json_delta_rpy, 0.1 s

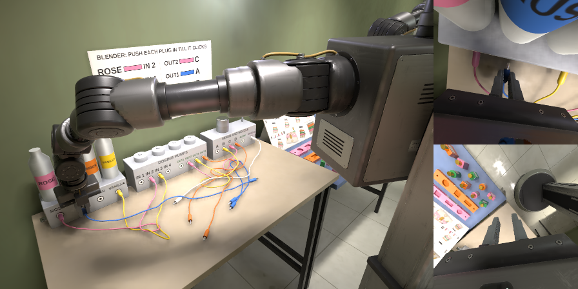R 374 -169 249, 0 0 -100, -100 -2 0, 26. L 302 825 48, 23 12 -97, 47 -88 0, 11. Camera -393 519 590, 88 -16 -45, -19 -98 -2

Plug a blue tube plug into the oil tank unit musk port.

{"left": {"position": {"x": 2.7, "y": 1.5, "z": 0.0}, "grip": 0.00}}
